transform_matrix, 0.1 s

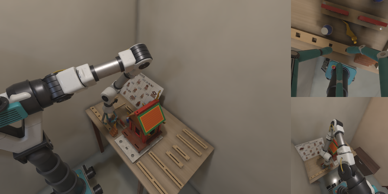R 107 -435 92, 10 6 -99, -98 17 -9, 38, tips 0 -25 200, 22 13 200, -22 13 200. Base. Camera -578 -183 1037, 54 -48 -69, -61 -79 7
matrix: -0.164 -0.981 0.103 0.107 -0.984 0.171 0.059 -0.435 -0.076 -0.091 -0.993 0.092; gripper: 0.038; thumb: 0.000 -0.025 0.200; index: 0.022 0.013 0.200; middle: -0.022 0.013 0.200
base: 0.000 0.000 0.000

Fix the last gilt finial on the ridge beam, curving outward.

matrix: -0.234 -0.969 0.077 0.109 -0.970 0.238 0.045 -0.447 -0.062 -0.064 -0.996 0.095; gripper: 0.033; thumb: 0.000 -0.024 0.200; index: 0.021 0.012 0.200; middle: -0.021 0.012 0.200
